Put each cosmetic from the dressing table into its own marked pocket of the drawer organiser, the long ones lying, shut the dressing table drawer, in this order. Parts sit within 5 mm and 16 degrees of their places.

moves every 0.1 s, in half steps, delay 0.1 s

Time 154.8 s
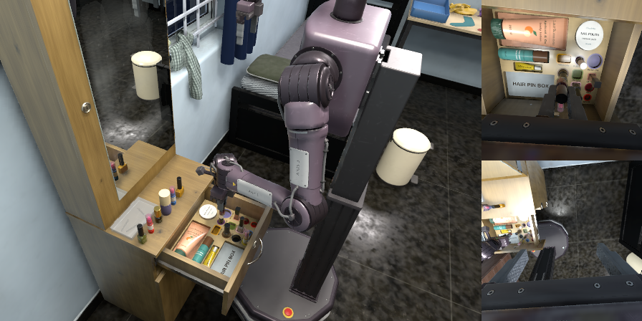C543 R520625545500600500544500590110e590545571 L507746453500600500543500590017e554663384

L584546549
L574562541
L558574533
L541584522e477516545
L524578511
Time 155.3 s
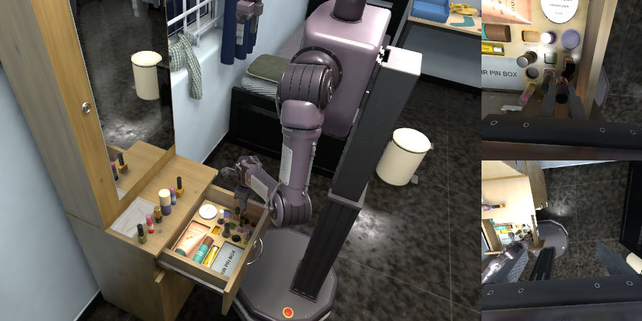C543 R520625546500600500544500590110e590545571 L526760465500600500543500590017e545665388

L509560505
L504536501
L502514497
hold
hold
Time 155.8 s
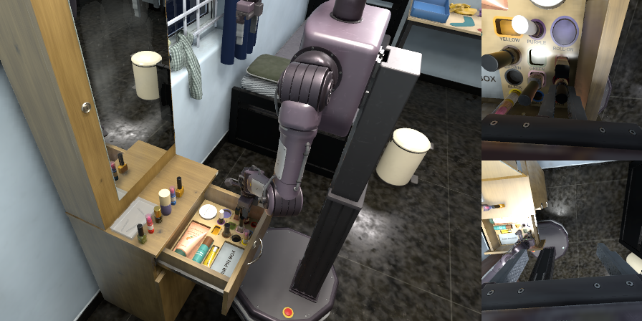C543 R520625546500600500544500590110e590545571 L531776468500600500543500590017e543667396

hold
hold
hold
L500500497
hold
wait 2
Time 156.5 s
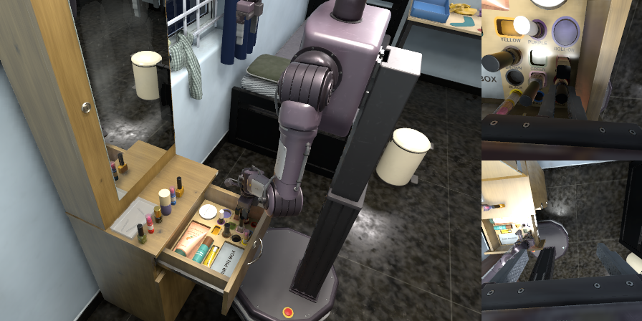C543 R520625546500600500544500590110e590545571 L530776468500600500543500590017e543667396

L501500498
L501500498502500501500
L501504498
L501508498
L500508500
L500510500
L501510498
